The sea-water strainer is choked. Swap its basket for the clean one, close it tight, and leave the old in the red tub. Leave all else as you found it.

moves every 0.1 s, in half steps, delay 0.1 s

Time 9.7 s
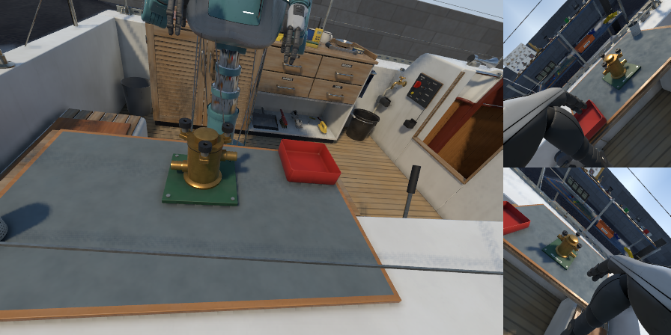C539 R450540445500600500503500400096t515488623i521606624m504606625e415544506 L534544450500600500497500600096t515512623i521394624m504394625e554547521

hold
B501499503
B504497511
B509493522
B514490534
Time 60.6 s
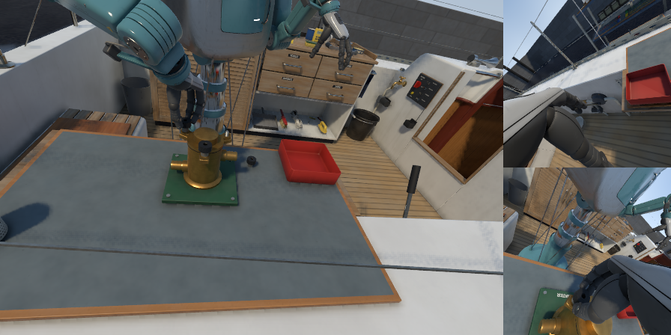C539 R471572368500600500549500587025t516527624i523567625m506566625e404506379 L572545458500600500426500568096t515512623i521394624m504394625e534547522

R500500500498604498500t500496500
R500500500498594498500
R502498500500580498500m501501500e479424493
R504498501500570498500e481468508
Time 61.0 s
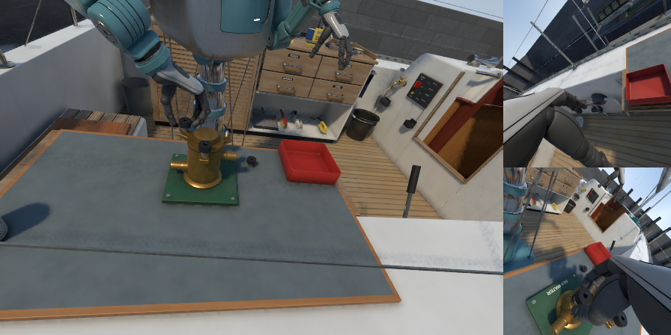C539 R470572368499600500595501533033t516523624i523571625m506571625e391491382 L572544458500600500426500568096t515512623i521394624m504394625e534547522

R504498503500566498500i500501500e467528544
R500498502500570498500
R500500500500576500500
R502500498498584500500
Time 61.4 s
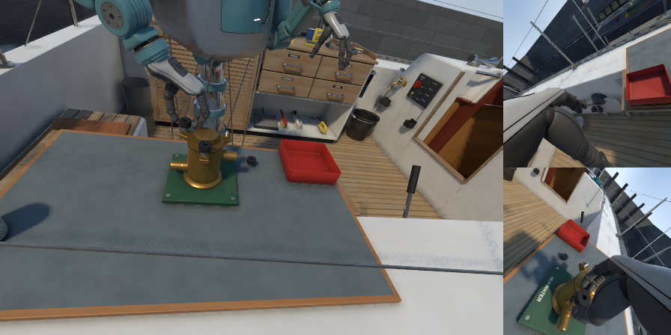C539 R471572369500600500598500482034t516523624i523571625m507571625e385494390 L572544458500600500426500568096t515512623i521394624m504394625e534546522

R501500496498596500500
R500500498498604500500
R500500500498608500500
R502500500498608500500
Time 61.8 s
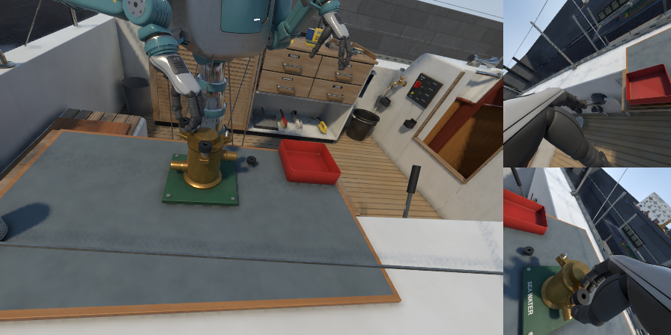C539 R471572368500600500565501424034t516523624i523572625m507571625e388522416 L572544458500600500426500568096t515512623i521394624m504394625e534546522

R502500500500606500500
R502500502500586500500t500505500i500495500m500495500
R502500502500552502500
R502500502500522502500t499505500i500495500m500495500
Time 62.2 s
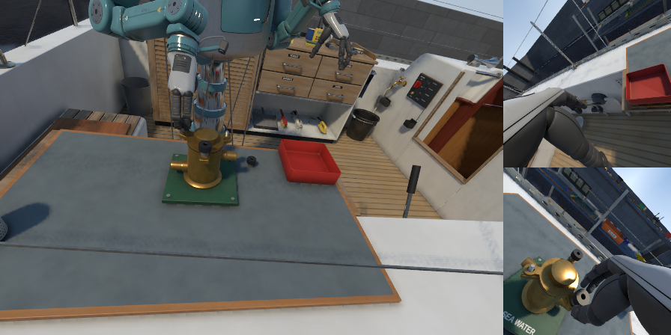C539 R471572368501600500496500400032t516523624i523570625m507570625e412541433 L572544458500600500426500568096t515512623i521394624m504394625e534546522

Rt499504500i500495500m500495500
Rt500502500i500498500m500498500
Rt501508498i500497499m499497499
Rt502516495i499493498m499493497
R500502500500476500500t502522492i499490496m499490495e464488484
